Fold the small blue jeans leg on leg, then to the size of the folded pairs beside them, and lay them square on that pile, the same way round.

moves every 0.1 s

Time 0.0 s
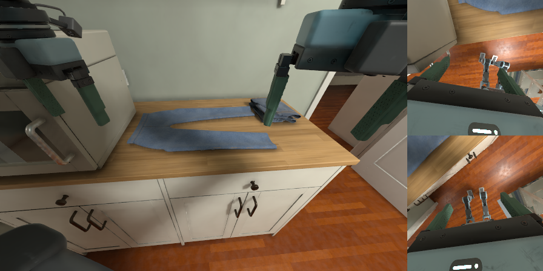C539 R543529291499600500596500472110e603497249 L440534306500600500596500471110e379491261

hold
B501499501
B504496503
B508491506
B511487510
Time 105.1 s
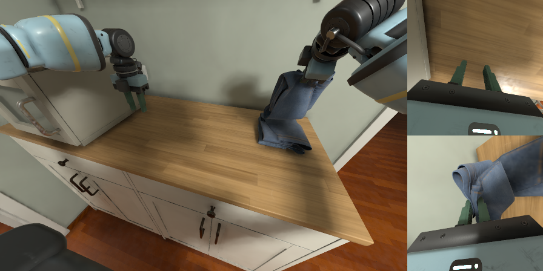C539 R583531363531565570475576440014e600531267 L440562368500600500595500469039e405509299

R503490512500502501500
R503494512500502500500
R503497512500502500500
R503499512500502500500
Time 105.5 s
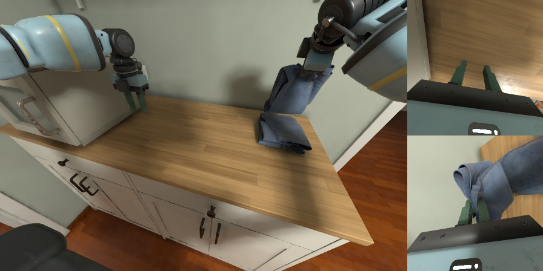C539 R585527368532566568472576441014e594527269 L440562368500600500595500469039e405509299

R503499512
R503499512501501500500
R503499512501501500500
R503499512501502500500
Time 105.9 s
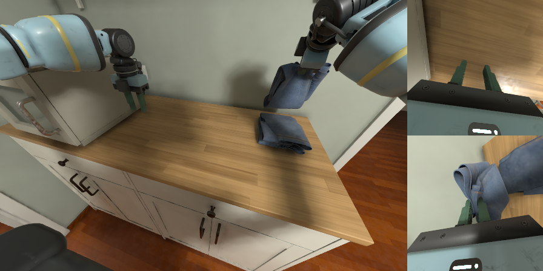C539 R586527374533565568472576441014e589525271 L440562368500600500595500469039e405509299

R503499512
R503499511
R503499510501501500500
R502499509
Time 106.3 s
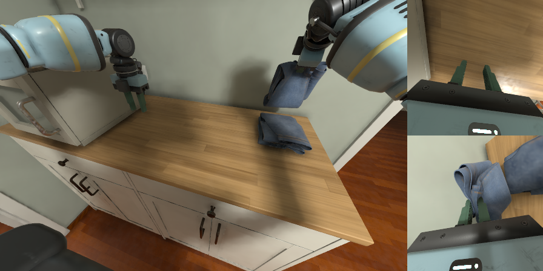C539 R588527379534565568471576442014e582523273 L440562368500600500595500469039e405509299

R502500508
hold
R500499501
hold
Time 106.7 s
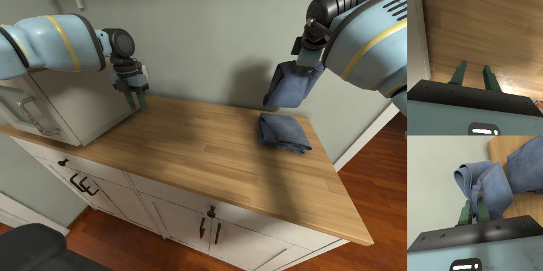C539 R588527381535564568471577442014e579522273 L440562368500600500595500469039e405509299

hold
hold
hold
hold
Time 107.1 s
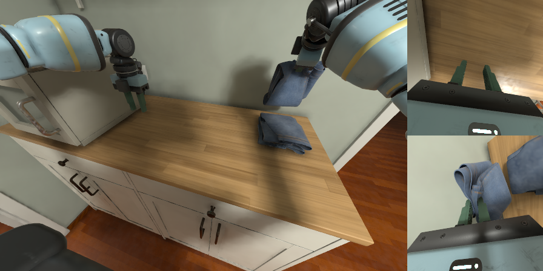C539 R588527381535564568471577443014e579522273 L440562368500600500595500469039e405509299

hold
hold
hold
hold
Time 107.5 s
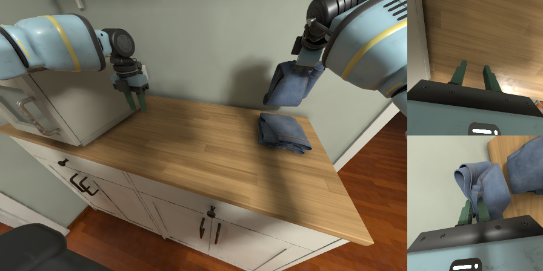C539 R588527381535564568471577443014e579522273 L440562368500600500595500469039e405509299

hold
hold
hold
hold
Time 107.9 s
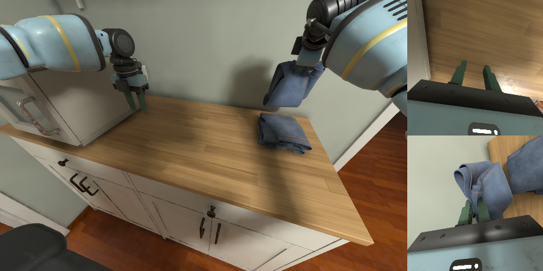C539 R588527381535564568471577443014e579522273 L440562368500600500595500469039e405509299

hold
hold
hold
hold
